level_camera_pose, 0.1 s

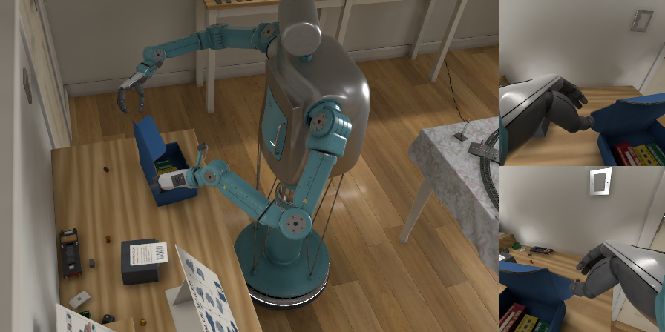R -338 1236 1479, 18 72 -67, -95 -5 -31, 30, tips 15 24 125, 21 69 126, 4 69 125. L -192 1244 1146, -36 71 60, 87 4 48, 30, tips 15 -25 124, 21 -69 125, 4 -69 125. Base. Camera 1453, 5 71 70, 100 -7 0
R415809620518572433405495469030t500500500i500500500m500500500 L452811536464571560587504548030t500500500i500500500m500500500 B500500500

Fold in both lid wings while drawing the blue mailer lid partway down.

R415811620520571432405497468030
